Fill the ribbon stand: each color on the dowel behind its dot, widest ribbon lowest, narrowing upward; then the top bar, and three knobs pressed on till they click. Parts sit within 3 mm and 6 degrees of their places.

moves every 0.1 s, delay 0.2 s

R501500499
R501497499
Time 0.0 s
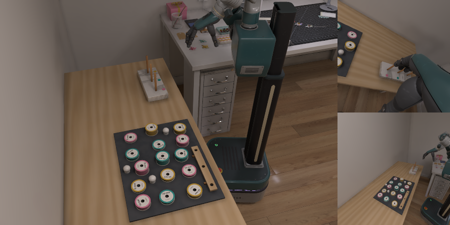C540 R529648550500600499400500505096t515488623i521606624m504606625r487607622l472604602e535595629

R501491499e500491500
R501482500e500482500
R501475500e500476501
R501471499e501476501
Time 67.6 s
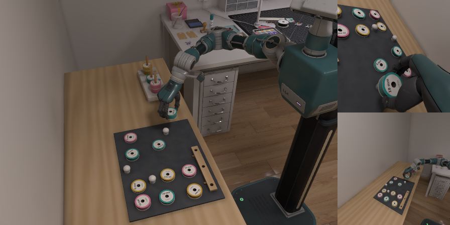C540 R492700508499600499429498430048t515514624i524577626m506578626r490542556l478542551e556658595

R486484553501511500500
R486485553500511500500
R486486554500511500500
R486487554500511500500
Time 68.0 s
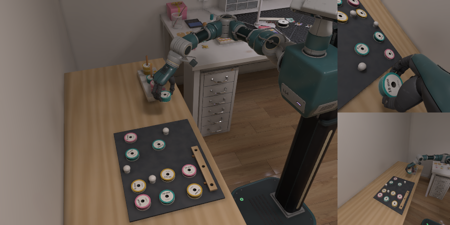C540 R486693529499600499419499441048t515514624i524577626m506578626r490542556l478542551e566647602

R486488554501511500500
R486489554501510500500
R486489554500509501500
R486491554500509501500
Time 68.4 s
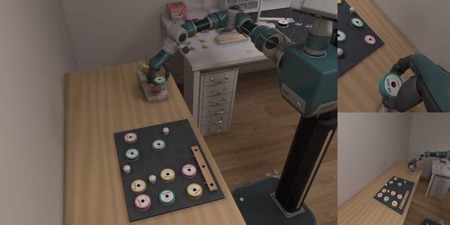C540 R480687554499600500411499455048t515514624i524577626m506578626r490542556l478542551e573639605

R486493555500509500500
R486495554501508500500
R486499554501507500500
R486504552500506500500
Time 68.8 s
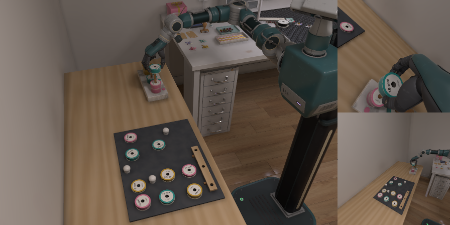C540 R473685577498600499406498466048t515514624i524577626m506578626r490542556l478542551e576637606

R489509543500504500500
R494513528
R498511513
R500506504
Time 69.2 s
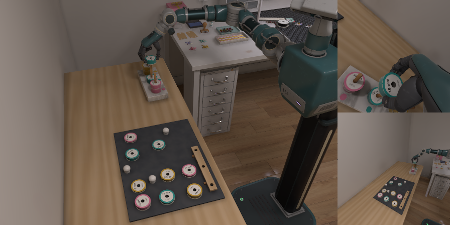C540 R469687593498600499404498472048t515514624i524577626m506578626r490542556l478542551e574639605

hold
hold
hold
R502501498
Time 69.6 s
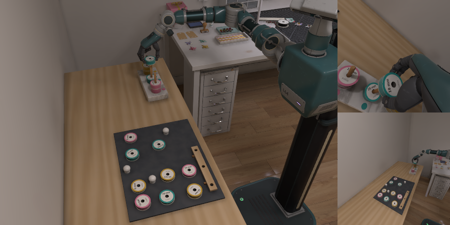C540 R468689596498600500404498472048t515514624i524577626m506578626r490542556l478542551e573639605

R503504498
R503508498
R502511499
R501521499
R501532499
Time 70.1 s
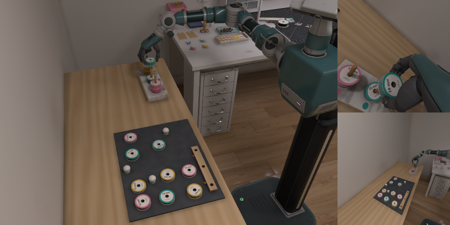C540 R468692595498600500404498472048t515514624i524577626m506578626r490542556l478542551e573639605

R501539499
R501538499
R502529499
R502517499i500493499r500501500
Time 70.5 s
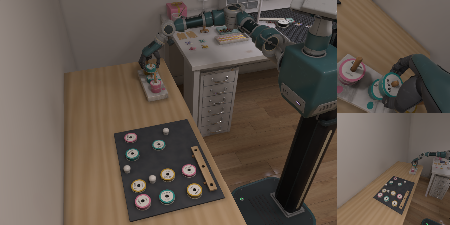C540 R468705595498600500404498472048t515514624i524577626m506578626r490542556l478542551e572642605

R502507499
hold
hold
R501499499500501500500t500508499i500496499m500496499
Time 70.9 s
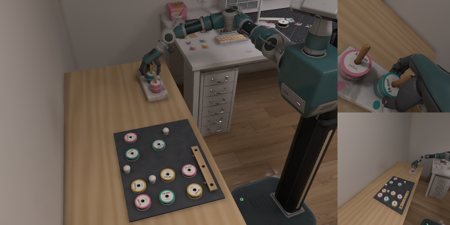C540 R468711595498600500404498472048t515514624i524577626m506578626r490543556l478542551e571643604

Rt500499500i499500500m500499500
Ri500501500m500501500
R501497499t500499500i500502500m500502500
R501488499t500499500i500503500m500503500
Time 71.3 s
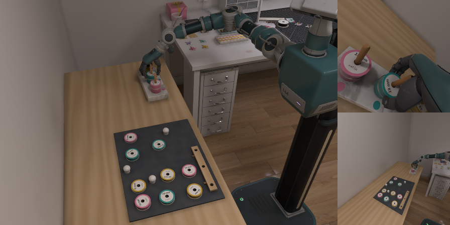C540 R468711595498600500404498473051t515512624i524578626m506578626r490543556l478542551e571643604

R500477499t500498500i500503500m500503500
R500463498t500495500i500507500m500506500r500498503l501498502
R500456494t500496500i500505500r500498506l500499502
R499458481t500498500m500503500r500500505l501498505
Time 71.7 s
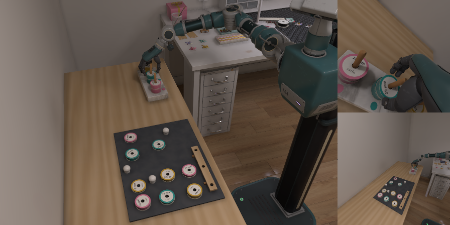C540 R468704595498600500404498473057t515510624i524582626m506582626r490542556l478542552e572641605

R498468464r500500503l500500504
R495480450r500500502l500499503
R494488442r500500502l500500502
R494495439r500500502l500500502
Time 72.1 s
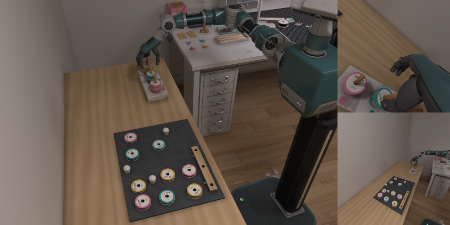C540 R467691583498600500404498473062t515508624i524585625m506586626r490541562l478540556e571642605

R495498439r500500502e478519490
R495502439r500500502
R495503439500501501500l501500501
R495507439r500499501
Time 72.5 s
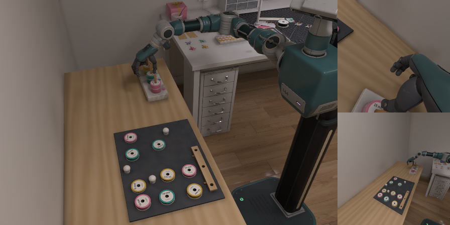C540 R464690559498600500404498473062t515508624i524585625m506586626r490541564l478540558e562649600

R494507439r500499501
R495508439l500499501
R495509440500501500500
R495511440e471519468
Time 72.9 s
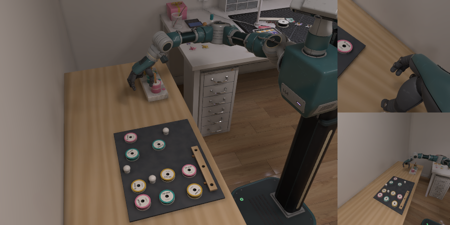C540 R461693535498600500404498473062t515508624i524585625m506586626r490540566l479540559e551659591

R495512440e471516465
R495513441
R496514441
R496516441500501500500
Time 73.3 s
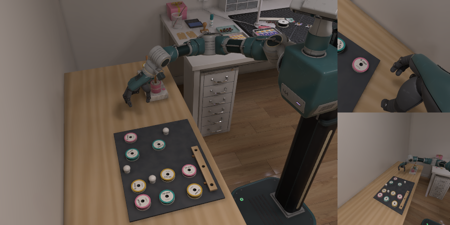C540 R459698511498600500403498474062t515508624i524585625m506586626r490540566l479539560e539666577

R495517441
R495519442
R495521444
R496525446
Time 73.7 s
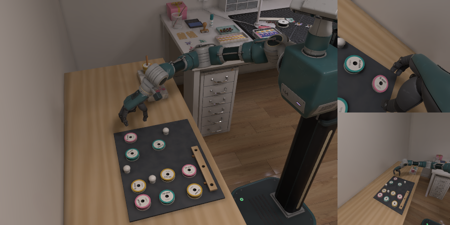C540 R456707485499600500403499475062t515508624i524585625m506586626r490540566l479539560e530672559

R497528451
R498528465e496509470
R499523481
R500513494
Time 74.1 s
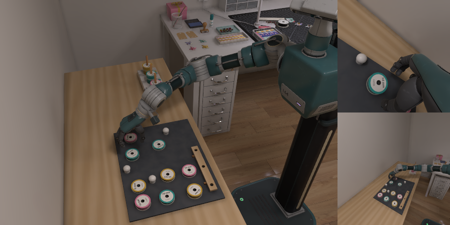C540 R454716468499600500403499475062t515508624i524585625m506586626r490540566l479539560e527677542

hold
hold
hold
hold
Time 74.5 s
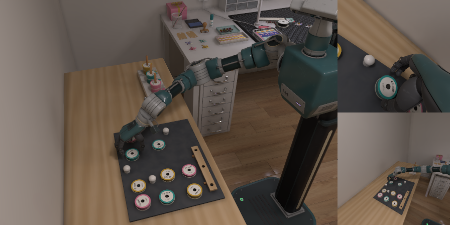C540 R454720467499600500403499475062t515508624i524585625m506586626r490540566l479539560e527678541

hold
R501499501
hold
R501499500
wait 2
R501505499
R501511499
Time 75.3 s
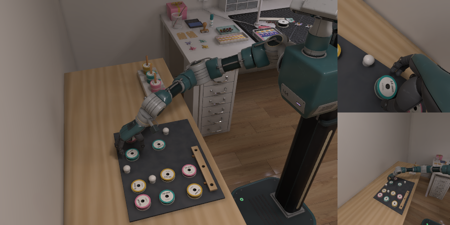C540 R454720467499600500403499475062t515508624i524585625m506586626r490540566l479539560e527678541

R501515499
R501513499
R501508500
hold
